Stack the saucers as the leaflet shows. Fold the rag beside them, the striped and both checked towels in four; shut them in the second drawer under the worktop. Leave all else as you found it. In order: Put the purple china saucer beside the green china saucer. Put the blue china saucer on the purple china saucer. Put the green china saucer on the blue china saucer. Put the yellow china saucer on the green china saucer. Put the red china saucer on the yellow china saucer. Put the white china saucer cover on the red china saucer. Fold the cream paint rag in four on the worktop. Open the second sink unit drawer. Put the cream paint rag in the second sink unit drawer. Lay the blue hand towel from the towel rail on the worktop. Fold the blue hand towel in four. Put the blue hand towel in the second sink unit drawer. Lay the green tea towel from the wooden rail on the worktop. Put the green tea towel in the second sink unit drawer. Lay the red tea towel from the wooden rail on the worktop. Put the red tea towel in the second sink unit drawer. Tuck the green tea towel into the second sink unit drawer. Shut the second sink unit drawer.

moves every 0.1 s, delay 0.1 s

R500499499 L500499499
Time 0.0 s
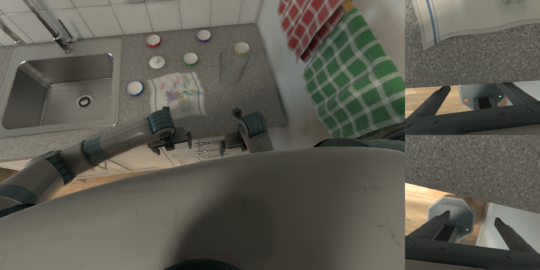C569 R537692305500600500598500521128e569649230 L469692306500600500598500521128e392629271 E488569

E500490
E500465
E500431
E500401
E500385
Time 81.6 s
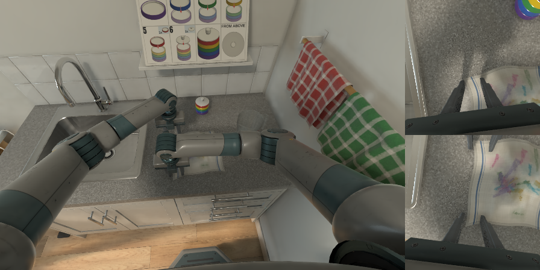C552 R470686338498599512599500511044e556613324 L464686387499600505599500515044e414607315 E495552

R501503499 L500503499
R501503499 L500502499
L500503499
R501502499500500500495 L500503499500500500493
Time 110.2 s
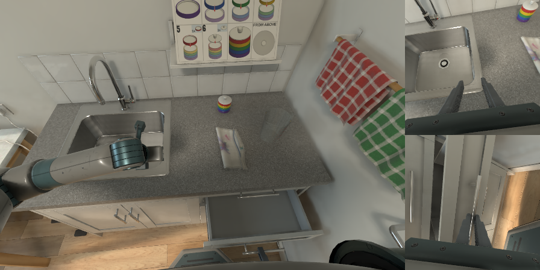C552 R568753271493557582505582443012e551640182 L450654342496587550600500508050e372608288 E495552

R501500482
R501500489
R500500494
R500500497
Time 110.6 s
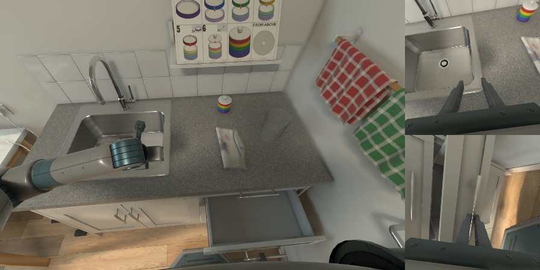C552 R568753267493557582505582443012e550639180 L450654342496587550600500508050e372608288 E495552

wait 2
R500500497
R500500494
R500500492
R501500491
R501500490
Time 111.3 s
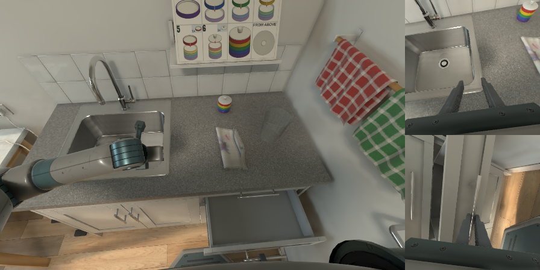C552 R569753266493557582505582443012e550638179 L450654342496587550600500508050e372608288 E495552

R501500490
R501500490
R501500490
R501500490e496499498
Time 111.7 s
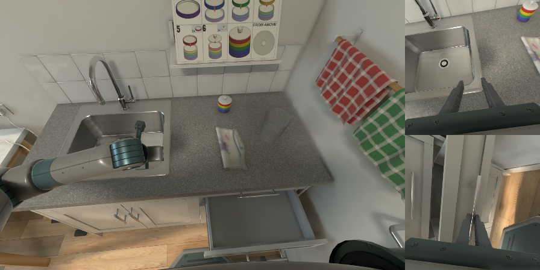C552 R569753263493557582505582443012e550638179 L450654342496587550600500508050e372608288 E495552

R501500490e496499498
R501500490e497498498
R501500491e499498497
R501500491
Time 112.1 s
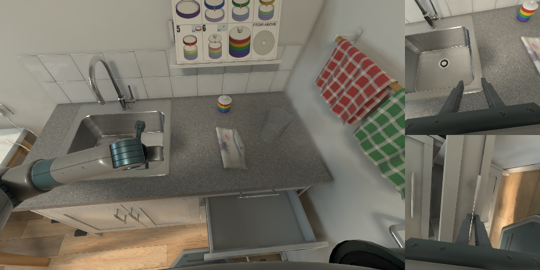C552 R569752260493557582505582443012e549637178 L450654342496587550600500509050e372608288 E495552

R501500491
R501500491
R501500490
R501500490
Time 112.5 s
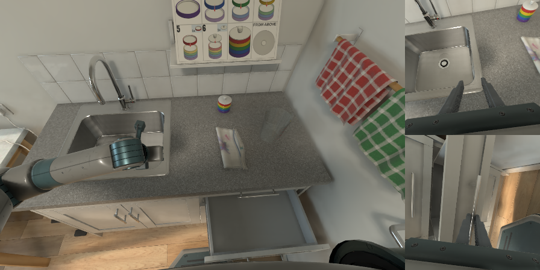C552 R569752258493557582505582443012e549637177 L450654342496587550600500509050e372608288 E495552

R501500490
R501500491
R501500491
R501500491
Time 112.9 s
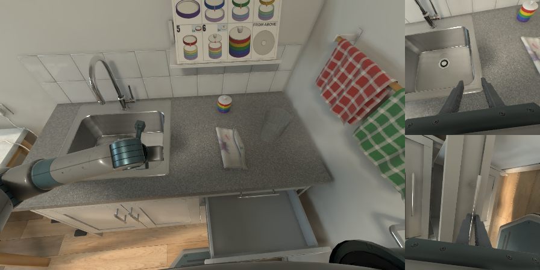C552 R569752256493557582505582443012e549636177 L450654342496587550600500508050e372608288 E495552

R501500490
R501500490
R501500490
R501500490
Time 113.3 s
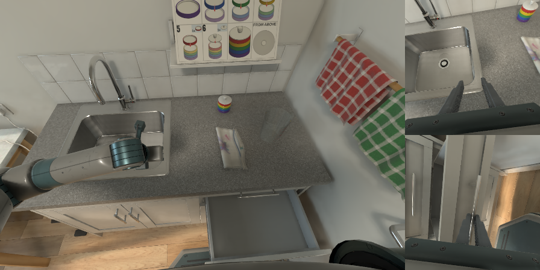C552 R570752253493557582505582443012e549636176 L450654342496587550600500508050e372608288 E495552

R501500490
R501500490
R501500490
R501500490
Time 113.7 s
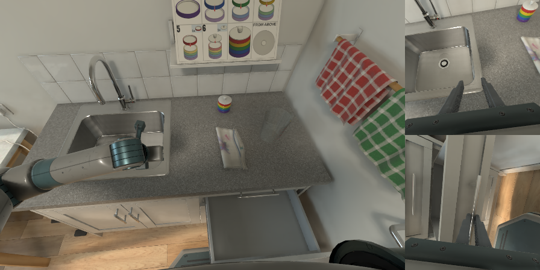C552 R570752251493557582505582443012e549635176 L450654342496587550600500508050e372608288 E495552

R501500490
R501500491
R501500491
R501500491
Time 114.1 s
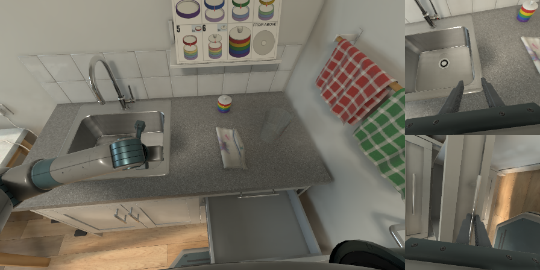C552 R570752248493557582505582443012e549635175 L450654342496587550600500508050e372608288 E495552

R501500490
R501500490
R501500490
R501500491
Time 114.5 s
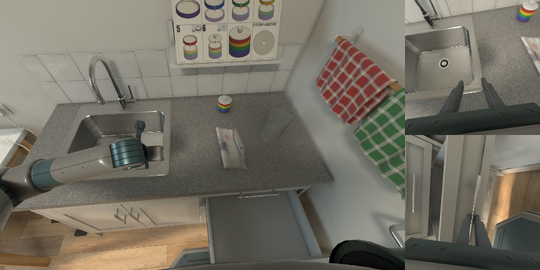C552 R570752246493557582505582443012e550635174 L450654342496587550600500508050e372608288 E495552

R501500491
R501500490
R501500490
R501500490
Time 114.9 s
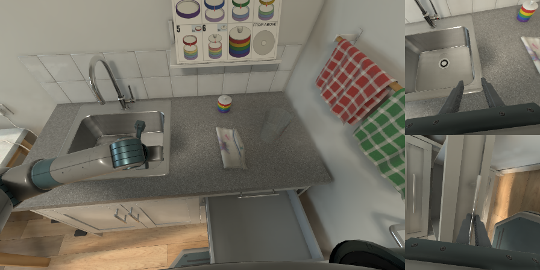C552 R570752243493557582505582443012e550634174 L450654342496587550600500508050e372608288 E495552

R501500490
R501500490
R501500490
R500500491
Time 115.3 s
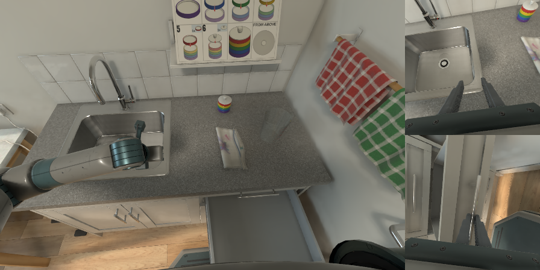C552 R571752241493557582505582443012e550634174 L450654342496587550600500508050e372608288 E495552

hold
hold
hold
R500500498
